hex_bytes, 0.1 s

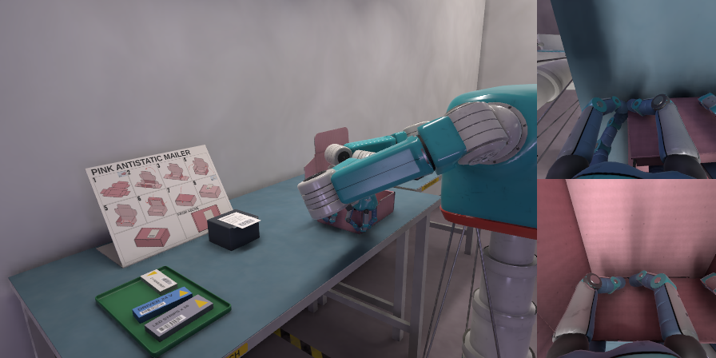R 182 455 1101, -12 99 -4, 3 -4 -100, 10, tips 0 -11 120, 14 0 121, 0 12 119, -12 0 120. L 263 460 1026, -3 100 8, -100 -3 -3, 1, tips 0 10 118, 5 0 117, 0 -5 116, -14 0 118. Base. Camera 1282, -1 27 96, 100 5 0

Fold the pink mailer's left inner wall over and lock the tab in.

800800800800800800FFF800800800800800800800800800800800800800800800800800800FFF800800800800800800800800800800800800800800800
